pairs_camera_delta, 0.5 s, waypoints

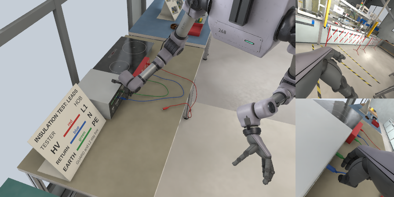R -123 -17 1604, -10 80 59, 29 -55 79, 22, tips 15 28 124, 22 66 125, 5 66 125, -11 40 66, -27 37 60. L 375 267 921, -52 85 -10, -81 -46 36, 96, tips 15 12 123, 26 -105 124, 5 -106 125, -16 -106 122, -40 -102 103. Base. Camera 1158, 0 -73 -69

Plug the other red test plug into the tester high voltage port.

R: position x=+202 y=+9 z=-28 rotation rx=-1.5 ry=-30.4 rz=-7.0 grip=-1 thumb thumb_x=+0 thumb_y=+0 thumb_z=+0 index index_x=+0 index_y=+0 index_z=+0 middle middle_x=+0 middle_y=+0 middle_z=+0 ring ring_x=+0 ring_y=+0 ring_z=+0 little little_x=-1 little_y=+0 little_z=+0 | L: position x=+1 y=+0 z=+0 | base forward=+0 left=+0 turn_left=+0.0
